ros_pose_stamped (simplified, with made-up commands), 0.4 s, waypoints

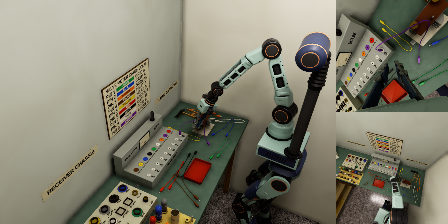R 483 159 176, 32 16 -93, -45 -84 -30, 23. Base. Camera -159 1411 1226, 47 -68 -56, -83 -56 0
pose: {position: {x: 0.4827, y: 0.1586, z: 0.1757}, orientation: {x: -0.950, y: 0.252, z: -0.136, w: 0.121}}
gripper: {position: 0.0229}
base: {forward: 0.0000, left: 0.0000, turn_left: 0.000}

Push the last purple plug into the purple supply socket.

pose: {position: {x: 0.4670, y: 0.1250, z: 0.1761}, orientation: {x: -0.947, y: 0.278, z: -0.054, w: 0.152}}
